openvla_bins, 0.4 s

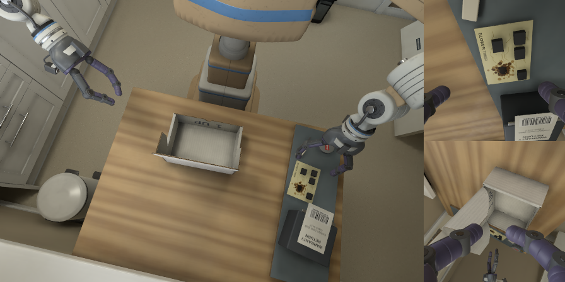R -250 -116 539, 53 63 56, 16 -73 67, 22, tips 0 -20 146, 0 19 146. L 303 66 617, -18 58 79, 88 45 -13, 89, tips 0 53 146, 0 -53 146. Base. Camera 1547, 5 -28 -96

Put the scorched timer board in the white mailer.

128 128 128 128 128 128 47 128 128 128 128 128 128 138 134 129 134 120 114 180 128 128 128 128 128 128 128 128 128
